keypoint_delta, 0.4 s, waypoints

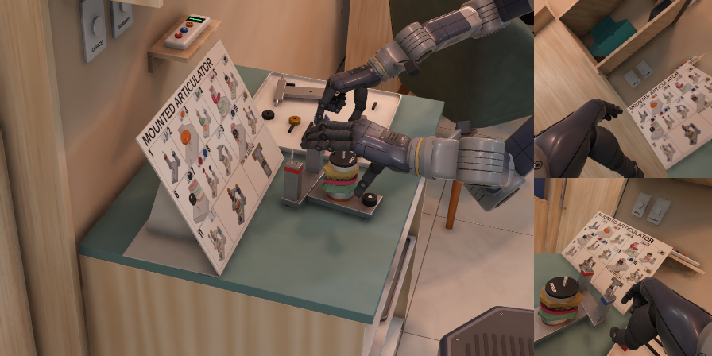R 170 943 1615, -28 92 -28, -94 -32 -10, 28, tips 14 17 124, 15 77 125, 6 43 74, -10 40 66, -21 39 60. L 135 776 1201, -62 74 27, 68 68 -29, 96, tips 15 12 123, 21 -106 124, 4 -106 125, -13 -107 122, -28 -104 102. Base. Camera 1054, 2 56 83, 100 -3 0

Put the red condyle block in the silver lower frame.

R456570580543472430531502465t500500500m500500500r500500500l500500500 L500500500 B500500500
